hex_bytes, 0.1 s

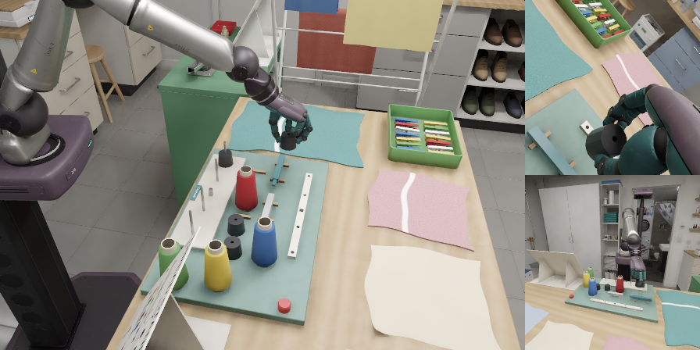R 70 600 906, 0 100 0, 99 0 13, 32, tips 15 23 124, 24 70 125, 6 70 125, -10 41 57, -22 41 52. Base. Camera 1637, 1 62 78, 100 -1 0

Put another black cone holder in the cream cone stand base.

7796F27D9800800800D34800800800800800800800800800800800800800800800800800800
